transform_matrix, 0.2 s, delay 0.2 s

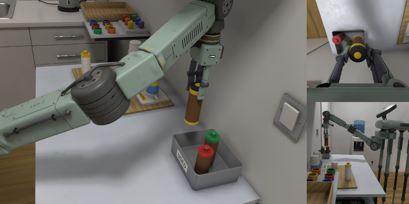R 809 -17 265, 0 0 -100, 5 100 0, 42. Base. Camera 432 -631 652, 31 79 -53, 94 -32 8
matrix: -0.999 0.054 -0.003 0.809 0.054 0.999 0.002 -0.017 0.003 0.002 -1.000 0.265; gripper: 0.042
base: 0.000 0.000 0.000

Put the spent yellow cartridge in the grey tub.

matrix: -0.999 0.050 -0.002 0.811 0.050 0.999 0.002 -0.017 0.002 0.002 -1.000 0.237; gripper: 0.032
